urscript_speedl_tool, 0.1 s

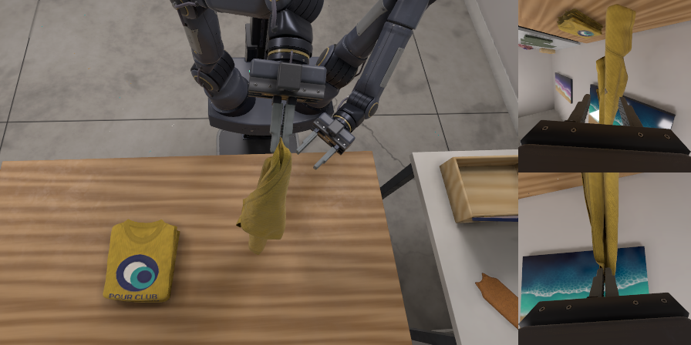R 58 440 220, -7 41 -91, 100 3 -7, 3. L 179 768 353, -70 9 -71, 71 0 -70, 51. Base. Camera 1892, 6 93 37, 100 -6 0

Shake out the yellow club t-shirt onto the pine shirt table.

speedl(in_tool([0.007, 0.000, -0.003, 0.46, -0.19, 0.25]), a=5) # right
rq_move(245) # right
speedl(in_tool([0.001, 0.003, -0.001, 0.00, 0.00, 0.00]), a=5) # left
rq_move(136) # left
set_base([0.000, 0.000, 0.00])
